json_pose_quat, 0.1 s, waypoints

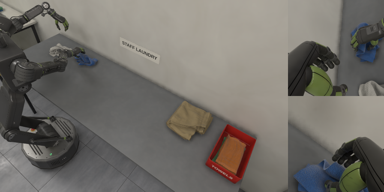R 615 203 50, 48 13 -87, 84 20 50, 42, tips 15 18 124, 21 75 125, 4 76 125, -13 76 121, -28 77 109. L 572 359 268, 1 0 -100, -60 80 0, 43, tips 15 -18 124, 21 -76 126, 4 -76 125, -13 -76 122, -28 -78 109. Base. Camera -116 -1318 1235, 51 44 -74, 71 -70 6
{"right": {"position": [0.615, 0.203, 0.050], "rotation": [0.154, 0.599, 0.758, 0.207], "gripper": 0.042, "thumb": [0.015, 0.018, 0.124], "index": [0.021, 0.075, 0.125], "middle": [0.004, 0.076, 0.125], "ring": [-0.013, 0.076, 0.121], "little": [-0.028, 0.077, 0.109]}, "left": {"position": [0.572, 0.359, 0.268], "rotation": [0.007, -0.316, 0.949, 0.000], "gripper": 0.043, "thumb": [0.015, -0.018, 0.124], "index": [0.021, -0.076, 0.126], "middle": [0.004, -0.076, 0.125], "ring": [-0.013, -0.076, 0.122], "little": [-0.028, -0.078, 0.109]}, "base": [0.000, 0.000, 0.000]}

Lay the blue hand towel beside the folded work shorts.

{"right": {"position": [0.615, 0.203, 0.051], "rotation": [0.153, 0.596, 0.760, 0.209], "gripper": 0.034, "thumb": [0.015, 0.022, 0.124], "index": [0.021, 0.071, 0.125], "middle": [0.004, 0.073, 0.125], "ring": [-0.013, 0.072, 0.121], "little": [-0.028, 0.073, 0.109]}, "left": {"rotation": [0.012, -0.317, 0.948, -0.001], "middle": [0.004, -0.077, 0.125], "ring": [-0.013, -0.075, 0.122], "little": [-0.027, -0.078, 0.110]}, "base": [0.000, 0.000, 0.001]}
